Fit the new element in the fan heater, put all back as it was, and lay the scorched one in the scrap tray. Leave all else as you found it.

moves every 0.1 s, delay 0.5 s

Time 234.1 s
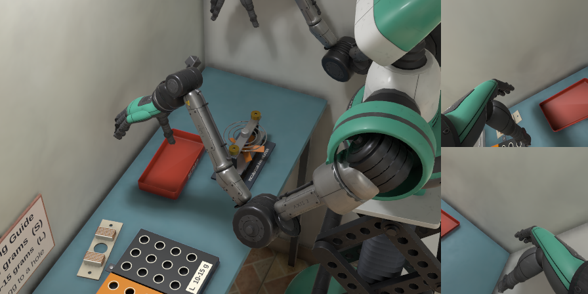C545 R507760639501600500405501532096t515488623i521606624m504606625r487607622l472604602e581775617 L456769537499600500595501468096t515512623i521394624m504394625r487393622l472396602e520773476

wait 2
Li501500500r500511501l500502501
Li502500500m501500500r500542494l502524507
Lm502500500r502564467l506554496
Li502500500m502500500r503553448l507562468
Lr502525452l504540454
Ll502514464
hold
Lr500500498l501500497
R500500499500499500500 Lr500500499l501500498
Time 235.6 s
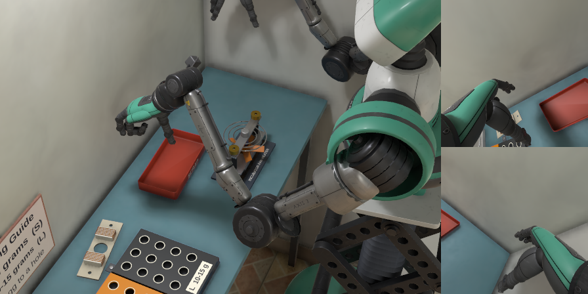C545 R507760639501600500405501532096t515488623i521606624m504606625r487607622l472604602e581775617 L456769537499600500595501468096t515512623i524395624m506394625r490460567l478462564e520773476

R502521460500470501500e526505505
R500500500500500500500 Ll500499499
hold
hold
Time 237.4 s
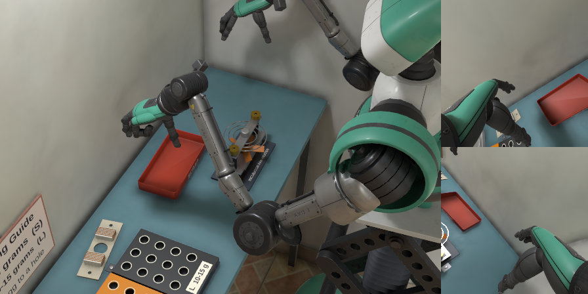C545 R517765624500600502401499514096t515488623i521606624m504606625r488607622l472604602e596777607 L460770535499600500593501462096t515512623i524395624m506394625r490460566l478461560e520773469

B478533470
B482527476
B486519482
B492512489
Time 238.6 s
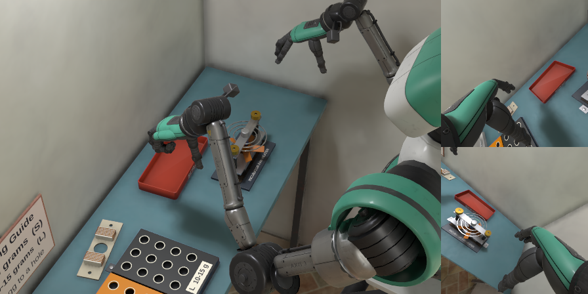C545 R549764597500600503407499536096t515488623i521606624m504606625r488607622l472604602e623777563 L474770522499600500582501443096t515512623i524395624m506394625r490460566l478461560e518773445

R500501500 L501499501i500502501
R502503496500499500500e506501499 L503494500t500494501i500509501m500506500e494496498
R505507490500497500500e515503499 L506488499t500489501i500514501m500512500e490491496
R510515482500494500500e525506494 L507486499t500489501i500512500m500512500e491492499
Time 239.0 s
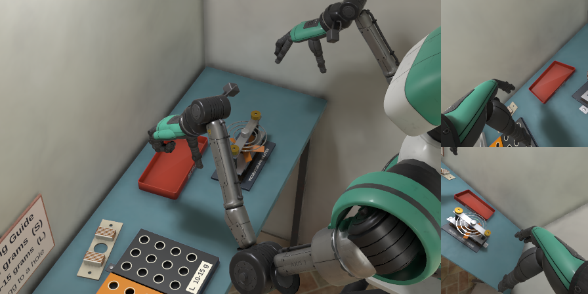C545 R549764597500600502407499535096t515488623i521606624m504606625r488607622l472604602e623777563 L474770522499600500582501443096t515512623i524395624m506394625r490460566l478461560e518773445

R514523474499491500500e528512485 L507487500t500488500i500510499m500512500
R516528469499490500500 L505492500t500487500i500511500m500512500
R518531466499489500500 Lt500487500i500512500m500512500
R518533465499488499500 Lt500487500i500513500m500512500
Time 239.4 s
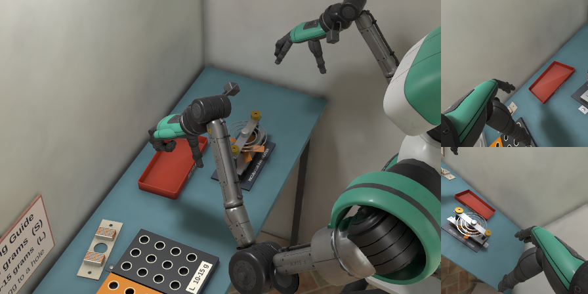C545 R549765596500600502406499535096t515488623i521606624m504606625r488607622l472604602e624777563 L475769522499600500582501443096t515511623i524397625m506395625r490460566l478461560e518772445

R518535466498488499500 Lt500488500i500512500m500512500
R518537468499490500500 Lt500490500i500507500m500512500
R517538471499492500500 Lt500491500i500505500m500505500
R517540473499493500500 Lt500498500i500503500m500505500
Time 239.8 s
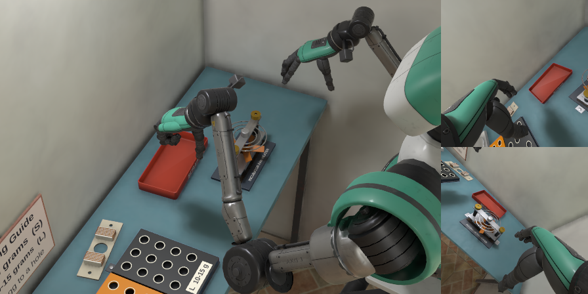C545 R555774586500600502403499524096t515488623i521606624m504606625r488607622l472604602e635782557 L477764522499600500582501443069t515496624i524413625m506411625r490460566l478461560e515770445

R516541474500493500500 Lt500497500
R516541474500493500500e528495464 Lt500497499i500502499m500503499
R516542474500493499500e525492466 Lt501484496i499508498m500508497r500500497l501500498
R516542475500493499500e524489470 Lt500499500i500501500m500501500r500500499l501500500
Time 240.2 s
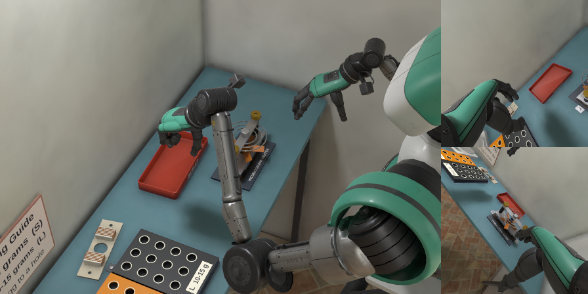C545 R563790571500600501400499507096t515488623i521606624m504606625r488607622l472604602e650787542 L477764522499600500582501443039t515481624i524428625m506426625r490460566l478461560e515770445

R516541475500493500500e522487474 Lt501490498i499505500m500505499r500500498l500500498
R516539477500494500500e519488478 Lt499507502i500496501m500496502r500500501l500500501
R514534479500495500500
R509524485500496500500 L500499500
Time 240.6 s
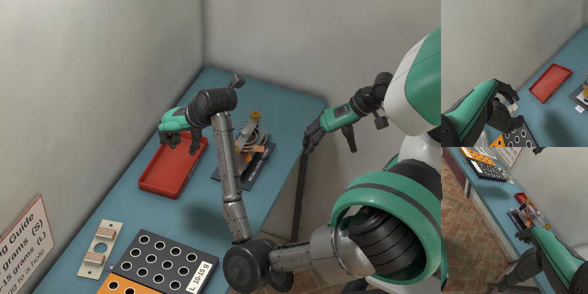C545 R570807560499600500400499496096t515488623i521606624m504606625r488607622l472604602e664786526 L477764522499600500582501443031t515477624i524431625m506430625r490460566l478461560e515770445

R505515491
R503506496500499500500
R501501499
hold
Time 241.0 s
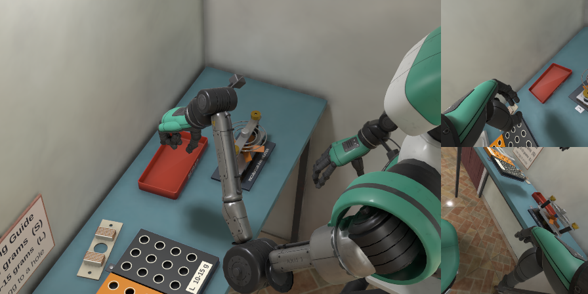C545 R577826549500600500401500486096t515488623i521606624m504606625r488607622l472604602e674781515 L477764522499600500582501443018t516468623i523435625m506435624r490460565l478461558e515770445

hold
R500500500 B500499499
B503495491
B508487475
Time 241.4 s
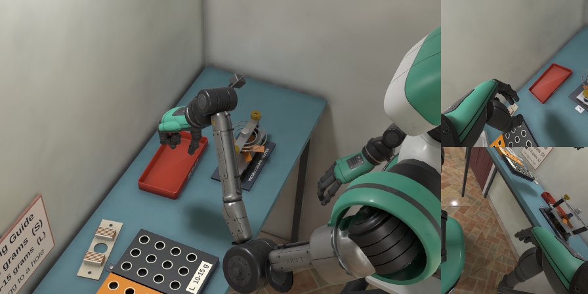C545 R580833544500600500402500483096t515488623i521606624m504606625r488607622l472604602e677778512 L477764522499600500582501443028t515475624i523432625m506431626r490460566l479461560e515770445

B514477458
B517469445
B520465438
B520464435
B519465438
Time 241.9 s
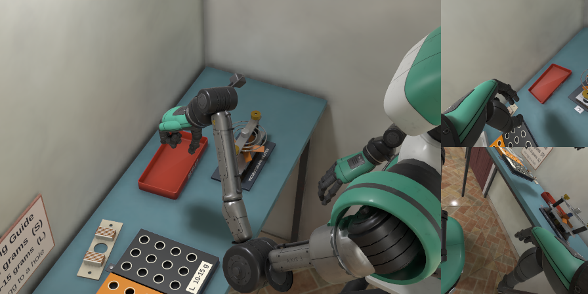C545 R581833545500600501401500483096t515488623i521606624m504606625r488607622l472604602e677778512 L478764524499600501582501442028t515475624i523432625m506431626r490460566l479461560e515770447

B516470446
B512478459
R500499498500500500500 B507487475
hold
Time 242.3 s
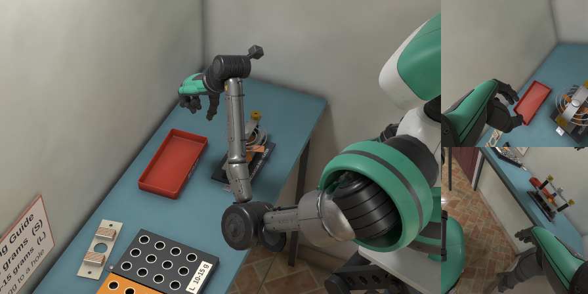C545 R595833562500600500400500499096t515488623i521606624m504606625r488607622l472604602e685778514 L490764557500600500572501430028t515475624i523432625m506431626r490460566l479461560e515770475

R498498497
hold
hold
hold
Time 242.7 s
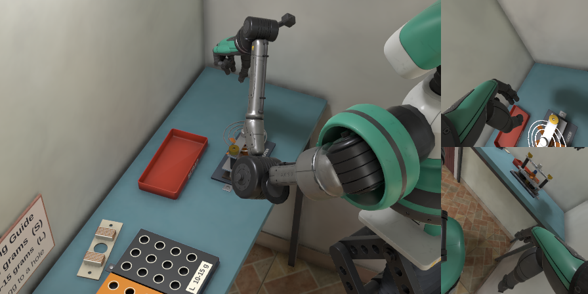C545 R613833578500600500401500515096t515488623i521606624m504606625r488607622l472604602e694778515 L509764590499600500559500419028t515475624i523432625m506431626r490460566l479461560e520770504

hold
R500504500e508499507 L500504500e501505501
R500511499e517501517 L499512499e503514503
R500519499e520505521 L499520500e503524504
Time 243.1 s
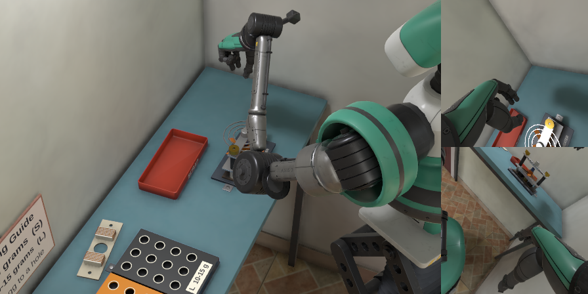C545 R615833578500600500401500517096t515488623i521606624m504606625r488607622l472604602e695778515 L511764592499600501558501419028t515475624i523432625m506431626r490460566l479461560e520770507

R500524500499500500500e518508522 L500525501499500500500e503528504
R500526500e515508521 L500527501e503529503
R500523500e512508518 L500523500e502527504
R500520499e510509515 L500520499e501526505
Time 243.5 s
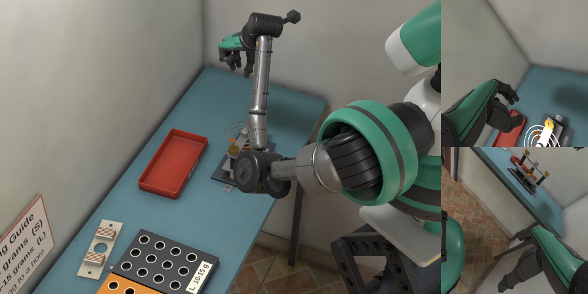C545 R615834578500600500401500517096t515488623i521606624m504606625r488607622l472604602e696778517 L511764592499600500558501419028t515475624i523432625m506431626r490460566l479461560e521770507

R499519499e509509516 L500519500e501526506
R499519500e510507518 L500518500e501525506
R500514501e510505519 L500512500e500523508
R500505501501500500500e509499517 L501503499501500500500e501514509
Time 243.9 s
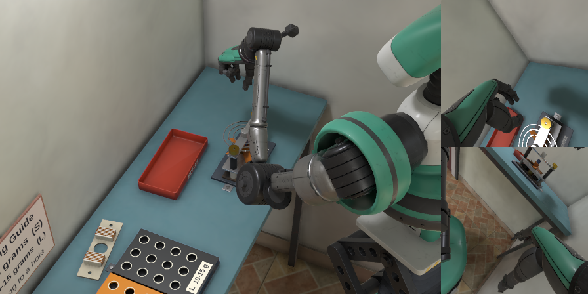C545 R615844578500600499401501517096t515488623i521606624m504606625r488607622l472604602e704781526 L511775592500600500558500419028t515475624i523432625m506431626r490460566l479461560e522782508

Re506496511 L501498499
hold
hold
hold
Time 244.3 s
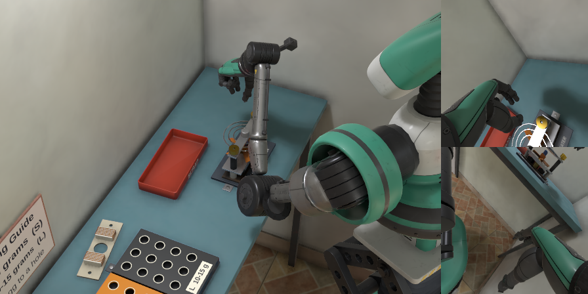C545 R615853578500600499401500517096t515488623i521606624m504606625r488607622l472604602e708785533 L511784592500600500558500419028t515475624i523432625m506431626r490460566l479461560e523793510

hold
Le486495495
Le470486488
Le462478484
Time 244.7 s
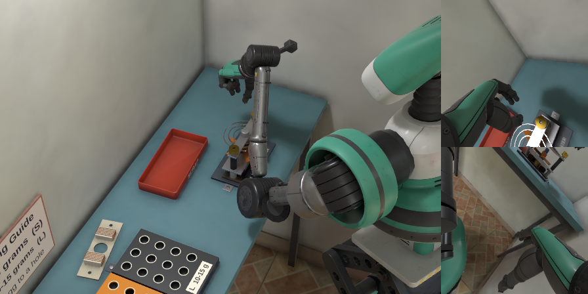C545 R615854578500600500401500517096t515488623i521606624m504606625r488607622l472604602e710784538 L511785592500600501558501419028t515475624i523432625m506431626r490460566l479461560e523797513

Le463474484
L499500500e466471484
Le468468485
Le471466486
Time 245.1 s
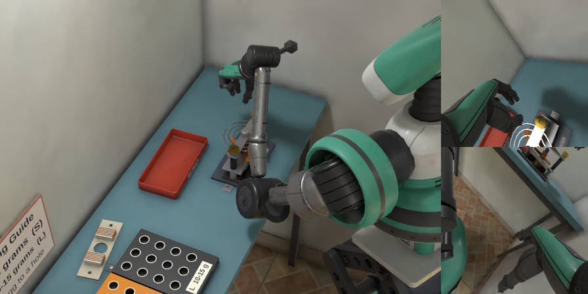C545 R615854578500600500401500517096t515488623i521606624m504606625r488607622l472604602e710784538 L511785592500600501558501419028t515475624i523432625m506431626r490460566l479461560e521796511

Le475465487
Le479463489
L500499499500500500500e482462490
Le485462491
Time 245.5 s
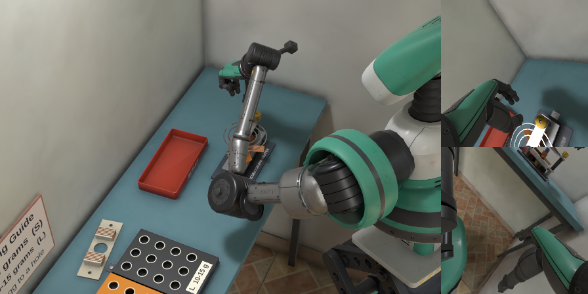C545 R615854578500600500401500517096t515488623i521606624m504606625r488607622l472604602e710784538 L511785592499600500558501418028t515475624i523432625m506431626r490460566l479461560e505785505

L499499500e488463492
Le491465493
hold
Le499492498
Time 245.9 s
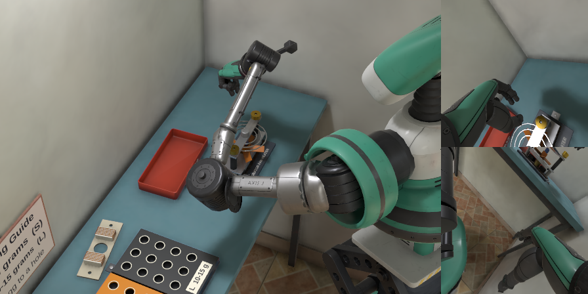C545 R615854578500600500401500517096t515488623i521606624m504606625r488607622l472604602e710784538 L511785592499600500558501418028t515475624i523432625m506431626r490460566l479461560e494770499

hold
L499500500500499500500
hold
L501499500500502500500
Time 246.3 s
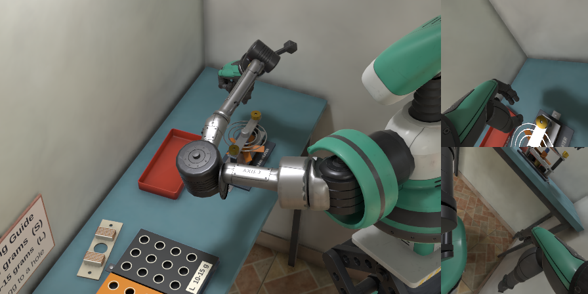C545 R615854578500600500401500517096t515488623i521606624m504606625r488607622l472604602e710785538 L511785592499600500558501418028t515475624i523432625m506431626r490460566l479461560e489754496

L503497499500507500500
L504497498500512500500
L506497497500516500500
L507498497500518500500
